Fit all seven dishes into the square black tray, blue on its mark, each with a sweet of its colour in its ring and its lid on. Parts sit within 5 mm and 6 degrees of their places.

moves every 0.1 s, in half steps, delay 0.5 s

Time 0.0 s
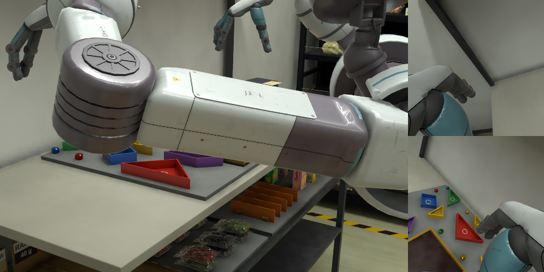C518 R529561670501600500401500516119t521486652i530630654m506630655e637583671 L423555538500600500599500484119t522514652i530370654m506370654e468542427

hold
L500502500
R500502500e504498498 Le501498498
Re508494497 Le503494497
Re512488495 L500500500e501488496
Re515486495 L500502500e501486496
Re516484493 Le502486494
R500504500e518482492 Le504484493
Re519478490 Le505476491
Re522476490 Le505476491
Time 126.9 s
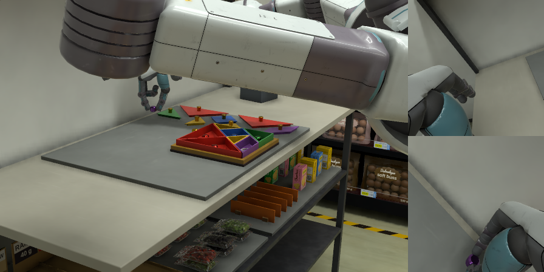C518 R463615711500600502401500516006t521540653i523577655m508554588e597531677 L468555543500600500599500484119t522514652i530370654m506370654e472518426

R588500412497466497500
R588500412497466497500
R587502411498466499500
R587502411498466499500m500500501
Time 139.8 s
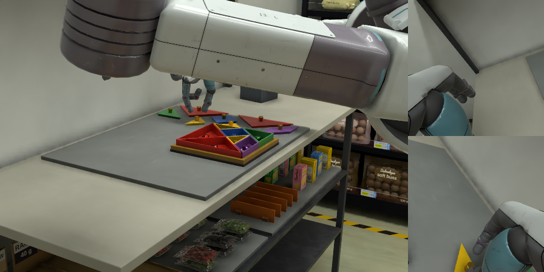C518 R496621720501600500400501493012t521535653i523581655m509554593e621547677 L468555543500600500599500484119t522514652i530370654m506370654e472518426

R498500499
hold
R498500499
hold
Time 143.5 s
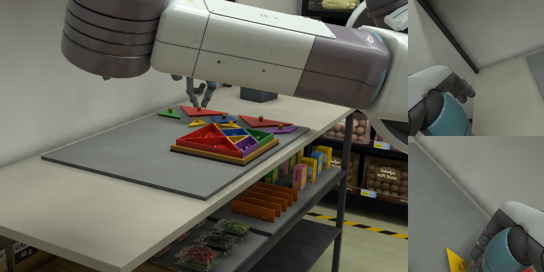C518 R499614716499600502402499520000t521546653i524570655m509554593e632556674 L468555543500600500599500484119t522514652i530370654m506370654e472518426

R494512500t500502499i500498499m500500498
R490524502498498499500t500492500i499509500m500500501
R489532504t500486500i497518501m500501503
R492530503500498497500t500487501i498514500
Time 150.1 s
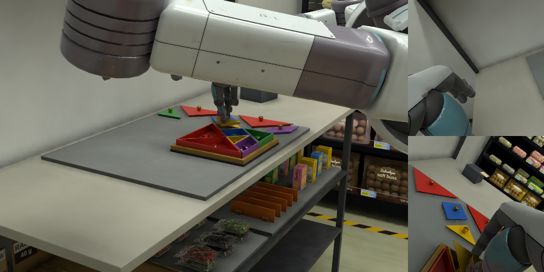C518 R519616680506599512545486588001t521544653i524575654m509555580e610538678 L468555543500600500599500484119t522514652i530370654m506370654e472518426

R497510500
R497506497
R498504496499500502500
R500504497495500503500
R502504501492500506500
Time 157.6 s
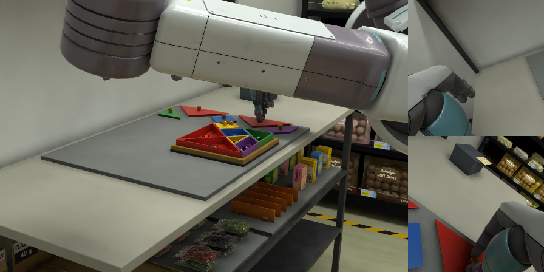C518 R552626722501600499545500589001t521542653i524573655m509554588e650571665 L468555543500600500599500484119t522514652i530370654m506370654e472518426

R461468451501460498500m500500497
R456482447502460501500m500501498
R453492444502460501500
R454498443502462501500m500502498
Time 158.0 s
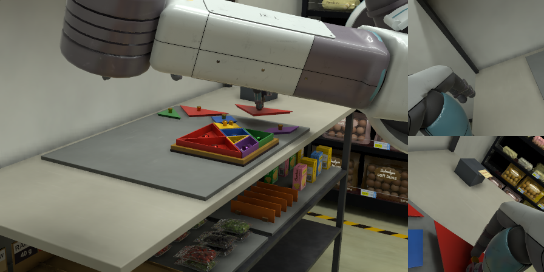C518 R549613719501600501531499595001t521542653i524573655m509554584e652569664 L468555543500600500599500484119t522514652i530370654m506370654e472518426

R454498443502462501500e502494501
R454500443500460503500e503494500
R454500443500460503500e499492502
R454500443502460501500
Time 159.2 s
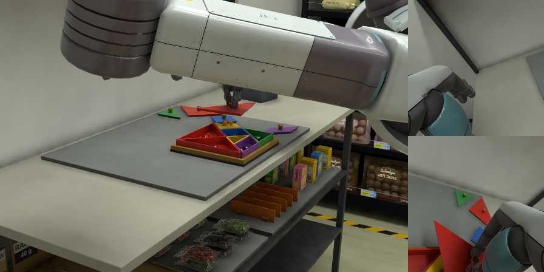C518 R523607688499600505453495588002t521542653i524573655m509556578e652568665 L468555543500600500599500484119t522514652i530370654m506370654e472518426

R456520450500460503500
R466536460500466503500
R478546473499476502500
R490542487499486502500
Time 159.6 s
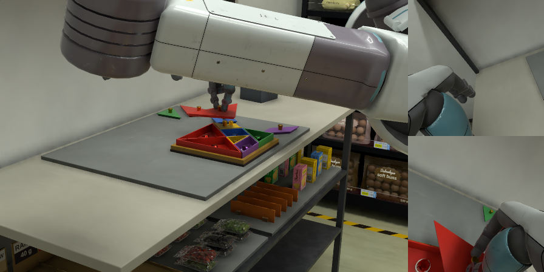C518 R512607675496600506429493570002t521542653i524573655m509556578e648565667 L468555543500600500599500484119t522514652i530370654m506370654e472518426

hold
R500506500
hold
hold
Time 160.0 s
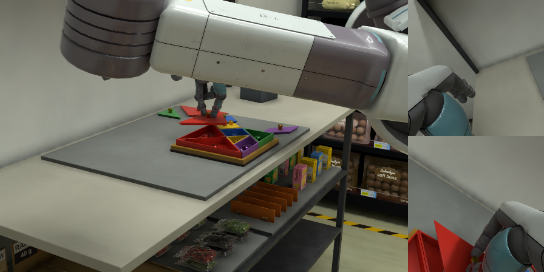C518 R504612666495600505414493550002t521542653i524573655m509556578e644563669 L468555543500600500599500484119t522514652i530370654m506370654e472518426

R499506502497502500500
R499510502496504502500
R499512502
R500510500
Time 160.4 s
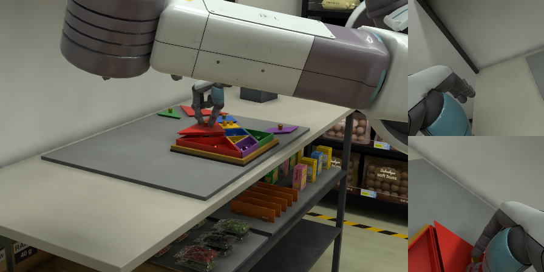C518 R503616665494600505412492546002t521542653i524573655m509556578e645563669 L468555543500600500599500484119t522514652i530370654m506370654e472518426

R501506498
R503504497498500499500e502494501
R501504498497500497500e497490503
R500506500497500495500
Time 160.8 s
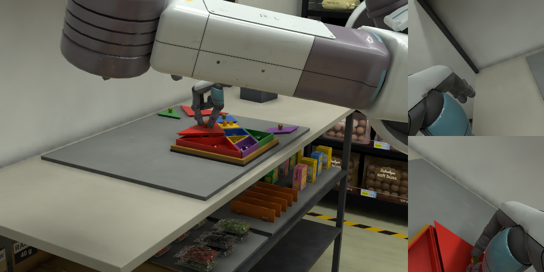C518 R503618665493600503413493548002t521542653i524573655m509556578e645563669 L468555543500600500599500484119t522514652i530370654m506370654e472518426

R496506502497500495500
R496506502497500495500
R497504503498500496500
hold
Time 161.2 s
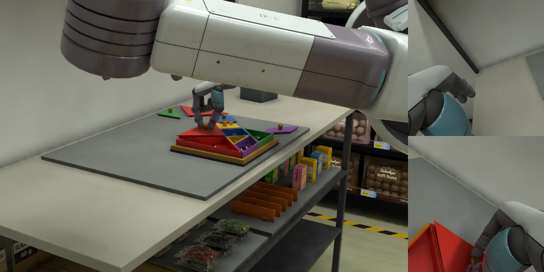C518 R504619665494600502413493548002t521542653i524573655m509556578e645562669 L468555543500600500599500484119t522514652i530370654m506370654e472518426

hold
hold
Rt501504499i500496499
Rt499500500i500499500
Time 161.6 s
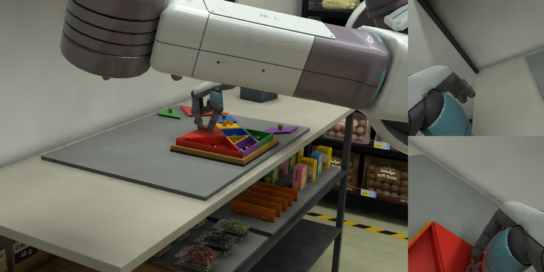C518 R503620665497600500412497548002t521542653i524573655m509556578e642561670 L468555543500600500599500484119t522514652i530370654m506370654e472518426

Rt500499500i500501500
hold
Rt500499500i500501500
Rt500498500i500501500
Rt500494500i499505500m500500501
Rt500491500i499508499m500500502
Rt500491500i499506500m500498508
Ri500502500m500498510
Rm500500506
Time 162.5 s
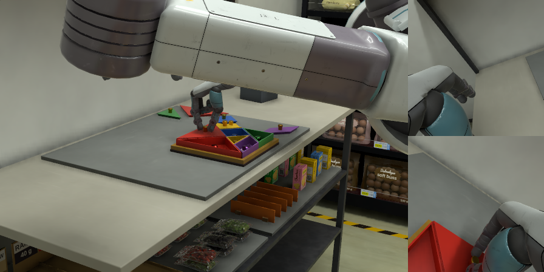C518 R503620665498600500412498548005t521540653i524575655m509556578e642560670 L468555543500600500599500484119t522514652i530370654m506370654e472518426

Rm500501504
R500490503500502500500t501498500m500500503
R503468505500504500500t501499500m500500503
R513450524500512500500t501502500m500500503
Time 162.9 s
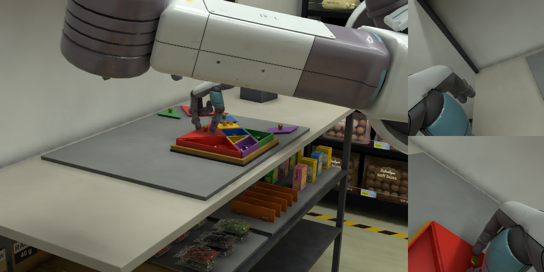C518 R503620665498600500412498548015t521532653i523582655m509554586e642560670 L468555543500600500599500484119t522514652i530370654m506370654e472518426

R527446552501522498500t500504500
R539460581500530497500
R546478597500534497500e527518486
R551500607500538497500e530514486
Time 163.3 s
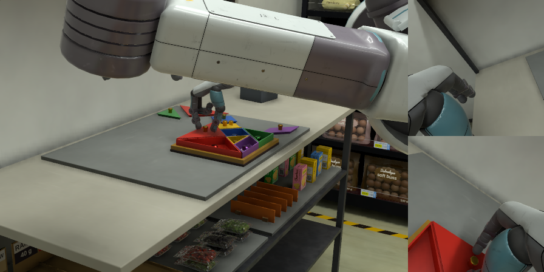C518 R503618665498600500413498549017t522531653i523581655m509554591e642561670 L468555543500600500599500484119t522514652i530370654m506370654e472518426

R552516608500538497500e527514486
R549528603501536498500e520512488
R546542594503534497500e515508492
R539548578503532497500e510506495
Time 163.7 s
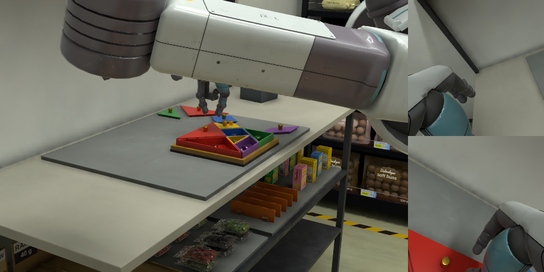C518 R510609679499600500423499564013t522534653i523581655m509555592e647565668 L468555543500600500599500484119t522514652i530370654m506370654e472518426

R529548559501526498500e504500498
R517534538501516498500
hold
R502504504501502498500
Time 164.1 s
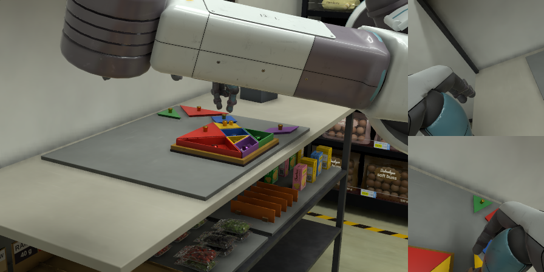C518 R521614699500600500442500581013t522535653i523581655m509555593e652567665 L468555543500600500599500484119t522514652i530370654m506370654e472518426

hold
hold
R498508499
R498516499
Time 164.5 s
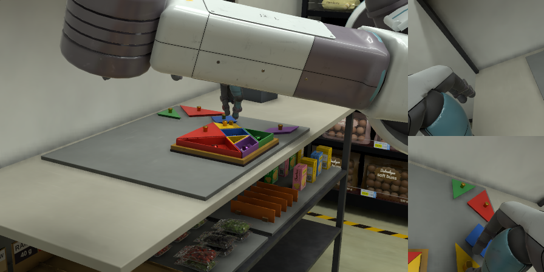C518 R525621708501600500452501588013t522535653i523581655m509555593e652567665 L468555543500600500599500484119t522514652i530370654m506370654e472518426

R498522499
R500524500
R500524500
R500520500
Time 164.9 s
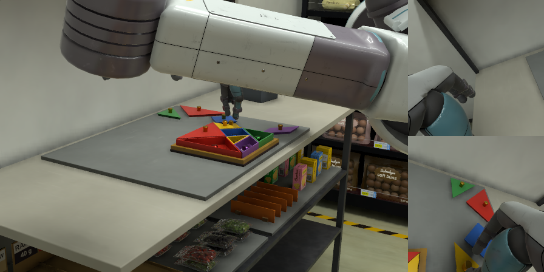C518 R525622708501600500453501588013t522535653i523581655m509555593e652567665 L468555543500600500599500484119t522514652i530370654m506370654e472518426

hold
R500504500
hold
hold
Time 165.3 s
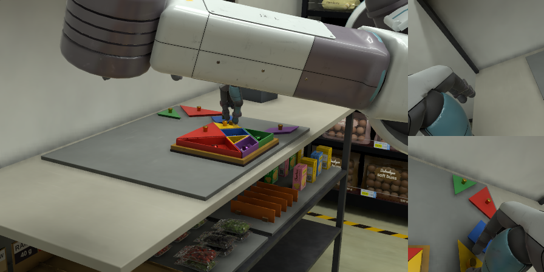C518 R525626708502600500453501588013t522535653i523581655m509555593e652568665 L468555543500600500599500484119t522514652i530370654m506370654e472518426

Rt499502500i500496500
Rt499504500i500494500
Rt500504500i501494500
Rt500504500i501494500
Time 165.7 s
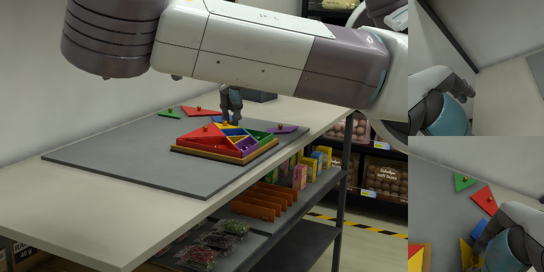C518 R525627708501600500453501588013t522535653i523581655m509555593e652568665 L468555543500600500599500484119t522514652i530370654m506370654e472518426

Rt500504500i501494500
Ri501494499
Rt500504500i500499499
Rt500502499i500495498
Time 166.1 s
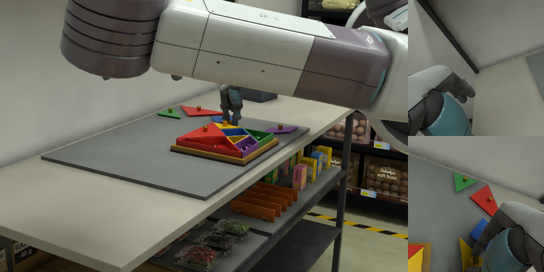C518 R525627708501600500453500588008t521537653i523577655m509555593e652568665 L468555543500600500599500484119t522514652i530370654m506370654e472518426

Rt501506498i501491498m500500496
hold
R500488500m500500496
R500468497m500500496
R500448494502492501500t501507498m500500496
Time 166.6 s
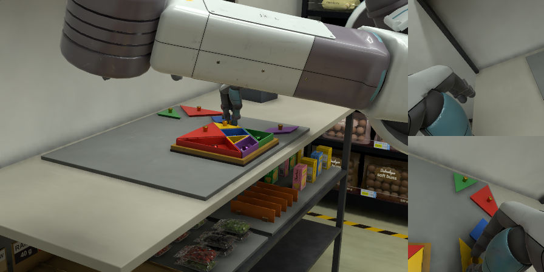C518 R525627708501600500453501588003t521541653i524573655m509555593e652568665 L468555543500600500599500484119t522514652i530370654m506370654e472518426

R501440490502478501500m500500496
R503444481499468502500
R502448473496462502500m500500496
R501458464496460502500e523504488
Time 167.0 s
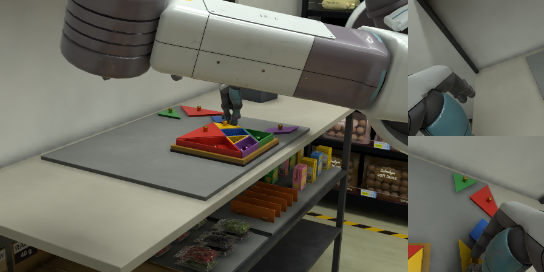C518 R525625708501600500453501588002t521540653i524571655m509555587e652568665 L468555543500600500599500484119t522514652i530370654m506370654e472518426

R501464459499460502500m500500496e519500490
R502476452497460500500
R501482446497460500500
R501490443496460502500
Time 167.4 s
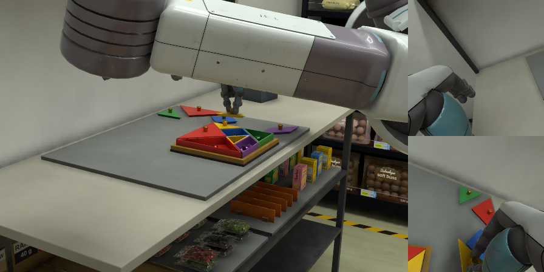C518 R525614704500600500437500577002t521540653i524571655m509555583e656570663 L468555543500600500599500484119t522514652i530370654m506370654e472518426

R501494443496460502500
R501498443494460500500
R501500443496460499500
R501502443496460499500e503494500
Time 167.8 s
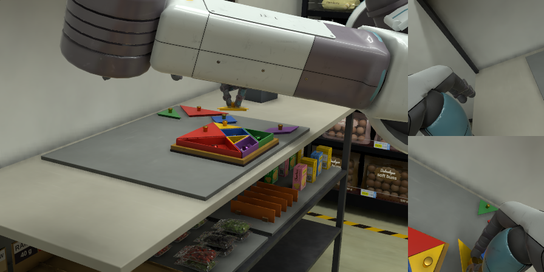C518 R525608695500600499418501557002t521540653i524571655m509555579e659570661 L468555543500600500599500484119t522514652i530370654m506370654e472518426

R500502442497460500500
R501502443496460499500
R501502443496462499500
R501500443496462499500
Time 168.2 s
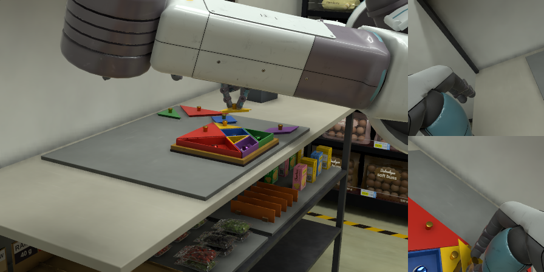C518 R525607683500600497405501532002t521540653i524571655m509555579e661572659 L468555543500600500599500484119t522514652i530370654m506370654e472518426

R500500442496460499500
R500502442496460499500
R498504443496460499500
R500512448497460497500e480484514
